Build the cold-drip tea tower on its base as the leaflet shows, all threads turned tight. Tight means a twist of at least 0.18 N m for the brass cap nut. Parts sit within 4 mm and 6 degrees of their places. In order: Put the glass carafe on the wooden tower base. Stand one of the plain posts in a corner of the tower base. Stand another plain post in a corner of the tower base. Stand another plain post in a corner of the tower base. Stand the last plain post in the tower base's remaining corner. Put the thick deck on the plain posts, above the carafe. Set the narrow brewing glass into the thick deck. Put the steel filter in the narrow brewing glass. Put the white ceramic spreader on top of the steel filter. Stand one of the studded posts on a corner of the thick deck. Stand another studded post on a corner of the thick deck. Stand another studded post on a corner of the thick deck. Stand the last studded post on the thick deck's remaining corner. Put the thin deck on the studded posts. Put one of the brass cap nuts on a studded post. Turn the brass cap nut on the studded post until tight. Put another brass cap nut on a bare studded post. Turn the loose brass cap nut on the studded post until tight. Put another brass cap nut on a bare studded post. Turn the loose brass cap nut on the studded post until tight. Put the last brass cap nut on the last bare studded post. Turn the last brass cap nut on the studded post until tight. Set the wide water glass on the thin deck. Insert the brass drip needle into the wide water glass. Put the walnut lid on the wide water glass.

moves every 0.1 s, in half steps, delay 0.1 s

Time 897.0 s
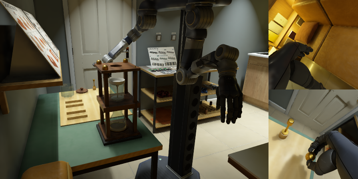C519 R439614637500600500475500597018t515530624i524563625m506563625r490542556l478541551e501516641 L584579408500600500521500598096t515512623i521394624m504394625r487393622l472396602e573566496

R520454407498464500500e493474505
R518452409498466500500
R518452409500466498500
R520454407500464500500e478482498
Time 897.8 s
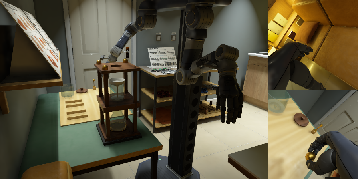C519 R447594596500600500428500570018t515530624i524563625m507563625r490543556l478541551e494508641 L584579408500600500521500598096t515512623i521394624m504394625r487393622l472396602e573566496

R520454407498464500500e454498476
R518454409500466500500e446500471
R518452409500466500500e441500463
R518452409500464500500e442502457
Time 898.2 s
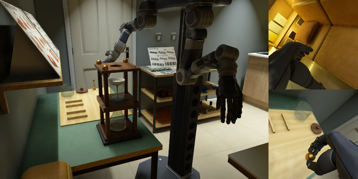C519 R451583575500600500412500548018t515530624i524563625m507563625r490543556l478541551e483507636 L584579408500600500521500598096t515512623i521394624m504394625r487393622l472396602e573566496

R520454409500464500500e440502451
R522454410500464500500e440504447
R522454410500464500500e441504439
R522454412500464500500e444500435
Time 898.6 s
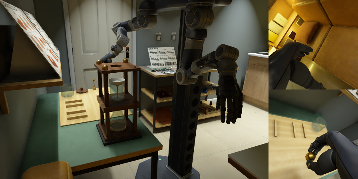C519 R454573555500600500402500522018t515530624i524563625m507563625r490543556l478541551e470507625 L584579408500600500521500598096t515512623i521394624m504394625r487393622l472396602e573566496

R524452414498464500500e450494431
R526452416498464500500e454490430
R529452418500464500500e456488428
R531452420500464500500e462486428
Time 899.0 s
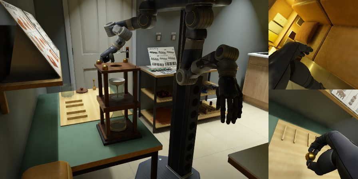C519 R459563536500600500400500495018t515530624i524563625m507563625r490543556l478541551e458506610 L584579408500600500521500598096t515512623i521394624m504394625r487393622l472396602e573566496

R533452423500464500500e468486429
R535454425498464500500e474482433
R536454429498466500500e478478434
R540452431500466500500e480478434
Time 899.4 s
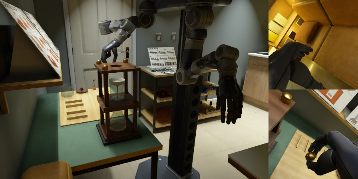C519 R466552518500600500406500467018t515530624i524563625m507563625r490543556l478541551e450503593 L584579408500600500521500598096t515512623i521394624m504394625r487393622l472396602e573566496

R542452433500464500500e486476436
R542454435498464500500e491478443
R544458438498464500500e495480445
R544464438500464500500e497482444
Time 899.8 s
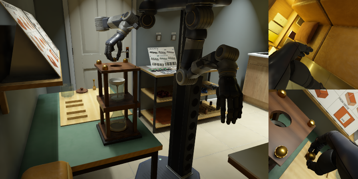C519 R475542503500600500418500443018t515530624i524563625m507563625r490543556l478541551e447498579 L584579408500600500521500598096t515512623i521394624m504394625r487393622l472396602e573566496

R544470438500464500500e499488446
R544474438498464498500e505488448
R544478438498464498500
R544484438498464500500
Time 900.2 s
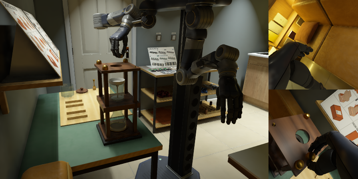C519 R484535488500600500437500423018t515530624i524563625m507563625r490543556l478541551e447494566 L584579408500600500521500598096t515512623i521394624m504394625r487393622l472396602e573566496

R542488435498466500500
R542490435500466500500e511498449
R542492437500464500500e512494453
R540498439498466500500
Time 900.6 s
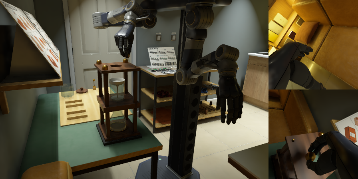C519 R493533474500600501460501408018t515530624i524563625m507563625r490543556l478541551e449493554 L584579408500600500521500598096t515512623i521394624m504394625r487393622l472396602e573566496

R537508443498468500500
R528520458498476500500
R516528479498486500500
R507524495498482500500
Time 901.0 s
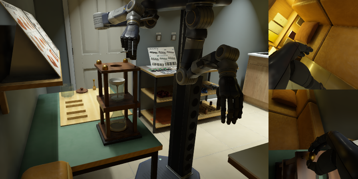C519 R501535461500600501482501402018t515530624i524563625m507563625r490543556l478541551e452495544 L584579408500600500521500598096t515512623i521394624m504394625r487393622l472396602e573566496

R502512502498466500500e492512521
R499502506500446500500e487498531
R500498504500428500500
R500498502500418498500
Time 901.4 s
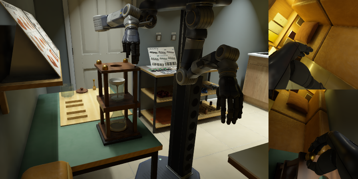C519 R502538460500600501509501400018t515530624i524563625m507563625r490543556l478541551e451497548 L584579408500600500521500598096t515512623i521394624m504394625r487393622l472396602e573566496

R500498502500412498500
R500498502498410500500e512524477
R502498502498404500500
R502500502500396500500
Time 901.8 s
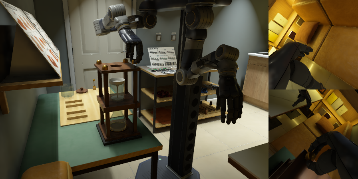C519 R501538460500600501567500426018t515530624i524563625m507563625r490543556l478541551e452503546 L584579408500600500521500598096t515512623i521394624m504394625r487393622l472396602e573566496

R504500502500392500500e541492421
R504498502498392500500e548468414
R502498502498398502500
R502498504500406502500
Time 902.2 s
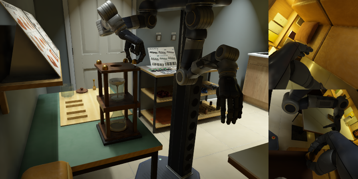C519 R501538460501600500600499497018t515530624i524563625m507563625r490543556l478541551e461502530 L584579408500600500521500598096t515512623i521394624m504394625r487393622l472396602e573566496

R502498504500434502500e549476444
R500496504500472502500
R497498506
hold
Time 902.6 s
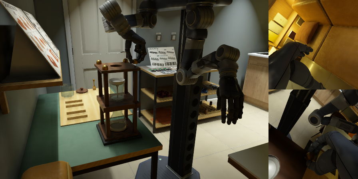C519 R502538460501600500590500544018t515530624i524563625m507563625r490543556l478541551e470497519 L584579407500600500521500598096t515512623i521394624m504394625r487393622l472396602e573566497

hold
hold
hold
R504500504
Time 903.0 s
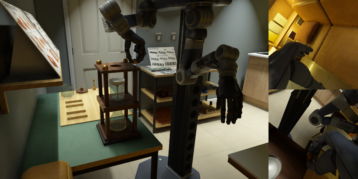C519 R501538460500600500590500544018t515530624i524563625m507563625r490543556l478541551e470497519 L584579408500600500521500598096t515512623i521394624m504394625r487393622l472396602e573566496

R501500506
R499500506
hold
Rt501512497i499492498
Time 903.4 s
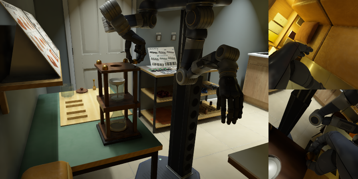C519 R502538460500600500590500544018t515530624i524563625m507563625r490543556l478541551e470497519 L584579408500600500521500598096t515512623i521394624m504394625r487393622l472396602e573566496

hold
R502498504500498500500e498482502
Re496466502
Re496464500
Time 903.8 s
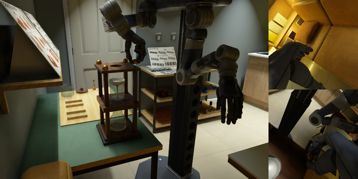C519 R502538460500600500590500544018t515529624i524562625m507562625r490543556l478541551e469496519 L584579408500600500521500598096t515512623i521394624m504394625r487393622l472396602e573566496

Re500464502
Re502462498
hold
hold
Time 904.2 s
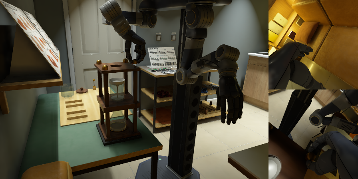C519 R502538460500600500590500545018t514529624i524562625m507562625r490543556l478541551e469487520 L584579408500600500521500598096t515512623i521394624m504394625r487393622l472396602e573566496

hold
hold
R502500504
R504506504
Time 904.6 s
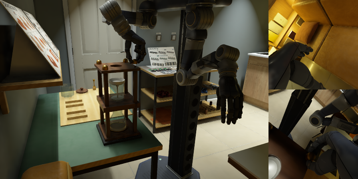C519 R502538460500600500590500544018t514529624i524562625m507562625r490543556l478541551e469487520 L584579408500600500521500598096t515512623i521394624m504394625r487393622l472396602e573567496

R503512506
R503512506500502500500
R502510504
R500510504
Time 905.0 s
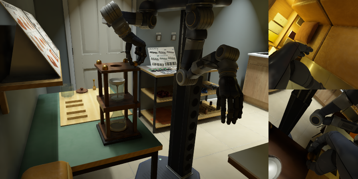C519 R502541461500600500590500544018t514529624i524562625m507562625r490543556l478541551e469488520 L584579408500600500521500598096t515512623i521394624m504394625r487393622l472396602e573567496

R500508504
R502504504
hold
Rt502514496m499494498
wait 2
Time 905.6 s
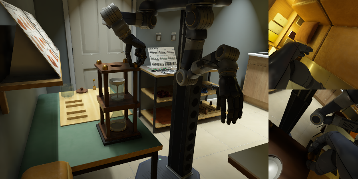C519 R502542461500600500590500544018t514529624i524562625m506562625r490543556l478541551e468489520 L584579408500600500521500598096t515512623i521394624m504394625r487393622l472396602e573567496

hold
Re500514498
Re500524498
R500500504500506500500
R500500504500514500500
